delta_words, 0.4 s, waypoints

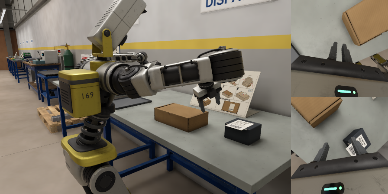R 292 271 954, 30 87 39, 90 -39 20, 70. L 42 260 1322, 32 95 2, -4 3 -100, 15. Base. Camera 431, 0 23 97, 100 2 0

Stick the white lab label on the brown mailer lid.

R right 56 down 17 near 61 ccw 16 tipright 16 L right 69 down 8 near 26 tipaway 1 cw 28 tipleft 7 B500500500
